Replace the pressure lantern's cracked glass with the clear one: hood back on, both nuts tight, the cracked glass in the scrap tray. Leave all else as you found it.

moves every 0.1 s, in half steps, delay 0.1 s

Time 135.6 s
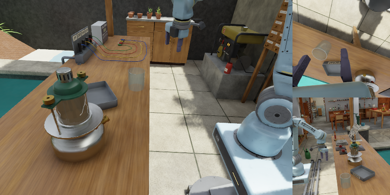C533 R536552426505599516551511415072e596474373

hold
R500496500
R500482500e500482500
R500466500e500464500
R500454500e500456500
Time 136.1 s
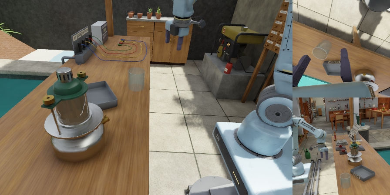C533 R536548426505599516551511415072e596471373

R500450500e502458499
R500452500e502458499
R500454500e500458500
R500458500e500458500
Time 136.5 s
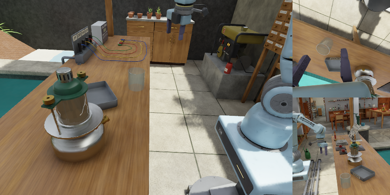C533 R536539426505599516551511415072e596464373

R500460500e500458500
R500468500e496458501
R500484500e495470504
hold
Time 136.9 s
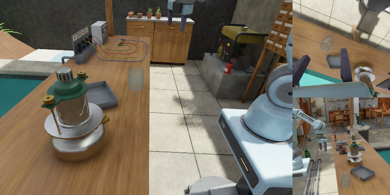C533 R536531426505599516551511415072e596453373

hold
hold
hold
hold
B500506500
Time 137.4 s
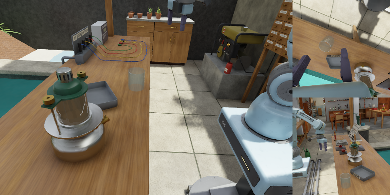C533 R536531426505599516551511415072e596453373

B500519500
B500534500
B500545500
B500550500
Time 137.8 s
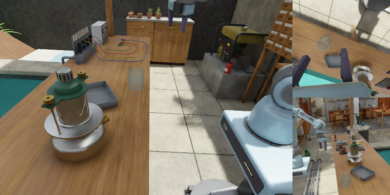C533 R536531416505599516551511415072e595453361

B500545500
B500535500
B500520500
hold
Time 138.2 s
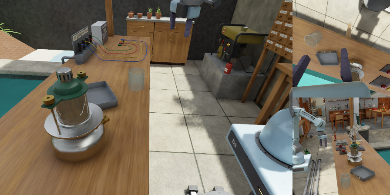C533 R535531398505599516551511415072e595453345

hold
hold
hold
hold
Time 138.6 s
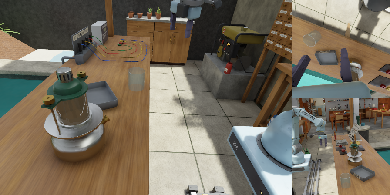C533 R535531398505599516551511415072e595453345

hold
R479500500499522504497
R456502501501544510492
R434504502500564521500
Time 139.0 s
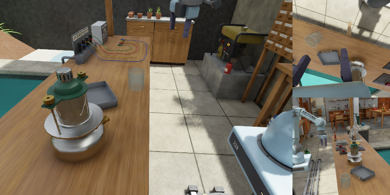C533 R531531398504599515536513408064e592454347

R423504502501578529495
R416502502498584534500
R414504500495582537500
R414502500492582540494
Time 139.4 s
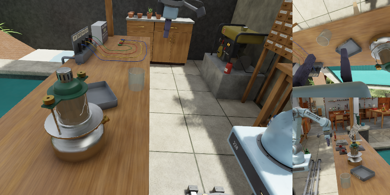C533 R515532398492598516482514403059e586456349

R416500500488584542500
R415500498483586539495
R417500495477588535500
R416504493471590528495
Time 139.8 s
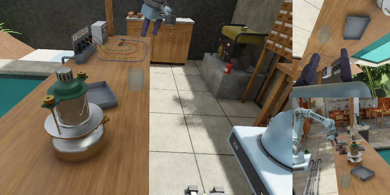C533 R495532398473595517421488440048e575459350

R418506493467594523500
R420506488466596519494
R425508482466596519500
R428508479466596517500
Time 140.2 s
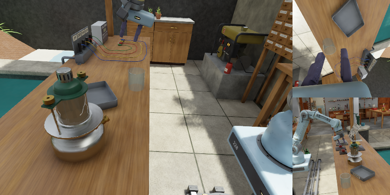C533 R477534395470594515406468511036e561465349

R433510475464596512500
R438514470464596505500
R447516465467594496500
R452516461469596487500
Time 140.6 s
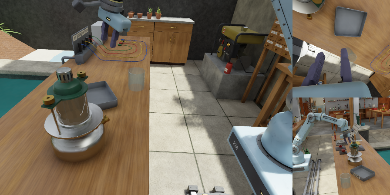C533 R464536389476597510441477577036e546475344

R454516456471596482500
R459514450477596480500
R461514445482594483500
R468516445488590487500
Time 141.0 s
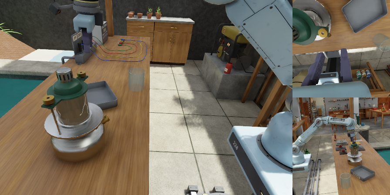C533 R454539378496600503507497600036e530492341

R478518457491572492500
R487516473495548497500
R494508489497524499500
R499502496500506500500
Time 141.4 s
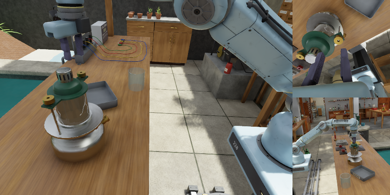C533 R451542372500600500545500589036e525499340

R500500500
hold
R501506502
R506522506
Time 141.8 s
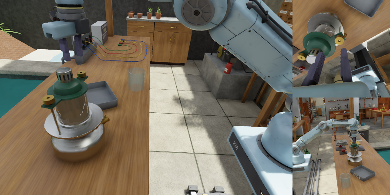C533 R451543372500600500545500589036e525499339

R509540510500502500500
R509554510
R506556506
R503548503
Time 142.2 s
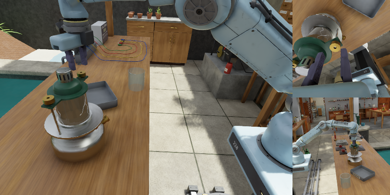C533 R453553374500600500545500589036e525498337

R500534500500500500496
R499516496
R498504492
hold
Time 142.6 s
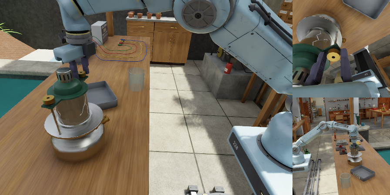C533 R453558373500600500545500589032e525499336

hold
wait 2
R500500500500500500485
hold
hold
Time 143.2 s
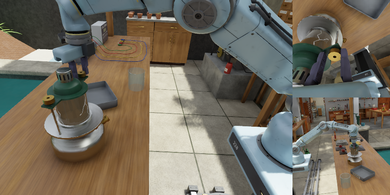C533 R452558373500600500545500589029e524499336

hold
hold
hold
R499500503500492500490
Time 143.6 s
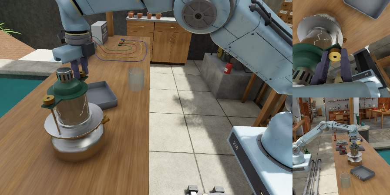C533 R452558373500600500545500589024e524499336

R496500501500470500500
R492500502500444500500
R490500501500416500500
R488500502500396500500
